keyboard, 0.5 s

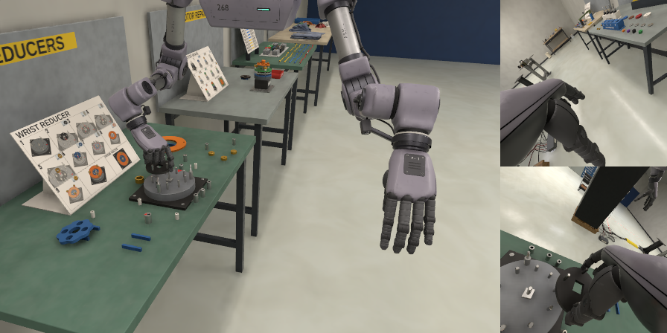R -284 547 1050, -2 100 4, 86 4 -50, 54, tips 15 -2 125, 24 90 126, 5 45 62, -12 42 56, -28 40 51. L 264 392 541, 0 100 0, 26 0 97, 96, tips 15 12 123, 26 -105 124, 5 -106 125, -16 -106 122, -40 -102 103. Base. Camera 692, 1 46 89, 100 -3 0

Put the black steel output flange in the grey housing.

R> d10 f45 w69 k2 q9 l1 x15
